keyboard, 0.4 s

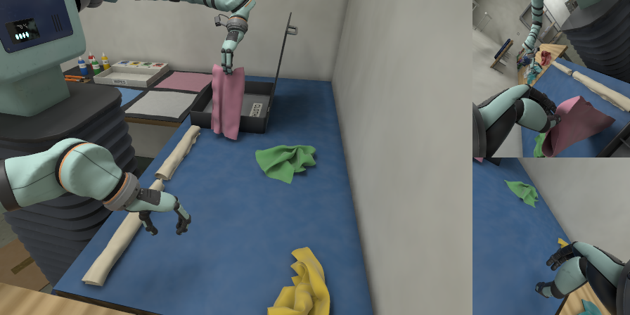R -137 425 359, 2 100 0, 98 -2 18, 34, tips 13 16 104, 18 63 105, 4 63 105. L -23 282 868, 0 100 0, 26 0 97, 1, tips 14 -35 103, 18 -48 104, 4 -48 104. Base. Camera 527, 0 58 81, 100 0 0

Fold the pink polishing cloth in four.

L> a3 f22 s12 x1
